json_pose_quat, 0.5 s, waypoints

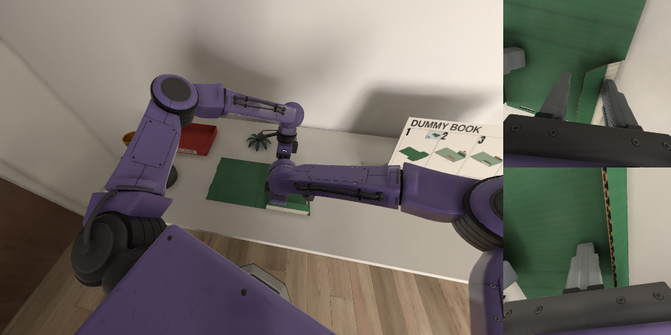R 410 102 15, 22 7 -97, -92 -33 -23, 0. L 527 144 45, -20 -8 -98, 92 34 -22, 44. Base. Head 30 53. Camera 112 37 582, 52 30 -80, 50 -87 0
{"right": {"position": [0.410, 0.102, 0.015], "rotation": [0.093, -0.812, 0.572, -0.068], "gripper": 0.000}, "left": {"position": [0.527, 0.144, 0.045], "rotation": [0.061, -0.569, -0.815, 0.090], "gripper": 0.044}, "base": [0.000, 0.000, 0.000], "head": [0.525, 0.925]}

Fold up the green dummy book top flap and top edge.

{"right": {"position": [0.411, 0.102, 0.007], "rotation": [0.092, -0.812, 0.572, -0.068]}, "left": {"position": [0.514, 0.139, 0.018], "rotation": [0.067, -0.568, -0.814, 0.101]}}
